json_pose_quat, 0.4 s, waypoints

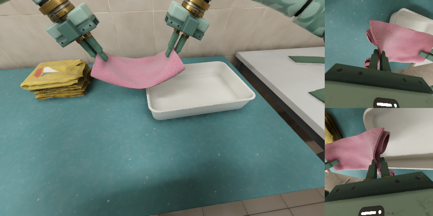R 631 -101 205, 1 40 -92, -2 -92 -40, 11. L 634 118 206, 0 -40 -92, -2 -92 40, 8. Base. Head -9 49. Camera 235 -12 399, 65 -10 -75, -15 -99 0
{"right": {"position": [0.631, -0.101, 0.205], "rotation": [0.205, -0.979, 0.012, -0.003], "gripper": 0.011}, "left": {"position": [0.634, 0.118, 0.206], "rotation": [0.202, 0.979, -0.010, 0.000], "gripper": 0.008}, "base": [0.000, 0.000, 0.000], "head": [-0.150, 0.851]}

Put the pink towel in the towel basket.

{"right": {"gripper": 0.006}, "left": {"gripper": 0.004}, "base": [0.008, -0.071, 0.000]}
